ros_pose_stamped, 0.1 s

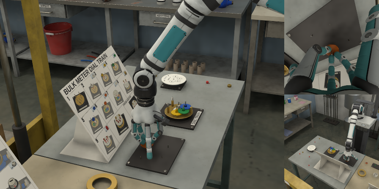R 618 156 49, 0 0 -100, 99 16 0, 15, tips 0 -15 147, 113 -37 129, 10 13 146, -9 12 147, -113 -37 129. Base. Camera 148 1213 852, 37 -80 -47, -92 -40 -4
pose: {position: {x: 0.6178, y: 0.1562, z: 0.0490}, orientation: {x: -0.649, y: -0.760, z: 0.001, w: 0.001}}
gripper: {position: 0.0148}
thumb: {thumb_x: 0.0000, thumb_y: -0.0151, thumb_z: 0.1466}
index: {index_x: 0.1129, index_y: -0.0366, index_z: 0.1291}
middle: {middle_x: 0.0096, middle_y: 0.0125, middle_z: 0.1463}
ring: {ring_x: -0.0094, ring_y: 0.0121, ring_z: 0.1465}
little: {little_x: -0.1126, little_y: -0.0369, little_z: 0.1292}
base: {forward: 0.0000, left: 0.0000, turn_left: 0.000}

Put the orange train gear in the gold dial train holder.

pose: {position: {x: 0.6182, y: 0.1561, z: 0.0492}, orientation: {x: -0.649, y: -0.760, z: 0.001, w: 0.001}}
gripper: {position: 0.0128}
thumb: {thumb_x: 0.0000, thumb_y: -0.0131, thumb_z: 0.1466}
index: {index_x: 0.1128, index_y: -0.0365, index_z: 0.1292}
middle: {middle_x: 0.0086, middle_y: 0.0115, middle_z: 0.1463}
ring: {ring_x: -0.0084, ring_y: 0.0111, ring_z: 0.1465}
little: {little_x: -0.1119, little_y: -0.0367, little_z: 0.1299}
